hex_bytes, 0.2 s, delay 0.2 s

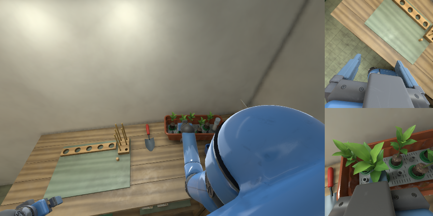R 153 808 682, 1 65 76, 100 1 -2, 3. L -447 644 122, -26 91 33, 78 0 62, 94. Base. Camera 956, 0 68 73, 100 0 0

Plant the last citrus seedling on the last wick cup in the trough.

76F802872800800800F33800800800800800800000800800800
